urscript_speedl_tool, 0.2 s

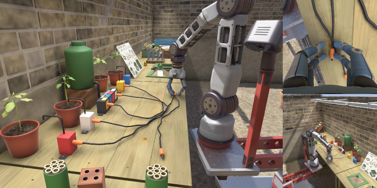R 202 385 1134, 0 100 -3, -95 0 30, 20, tips 18 -18 146, 18 18 146, -18 17 146, -18 -17 146. Base. Camera 409, 0 33 95, 100 1 0

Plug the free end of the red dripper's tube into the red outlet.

speedl(in_tool([0.002, -0.043, 0.001, 0.00, 0.00, 0.00]), a=5)
rq_move(209)
set_thumb([0.000, 0.000, 0.000])
set_index([0.000, 0.000, 0.000])
set_middle([0.000, 0.000, 0.000])
set_ring([0.000, 0.000, 0.000])
set_base([0.000, 0.000, 0.00])
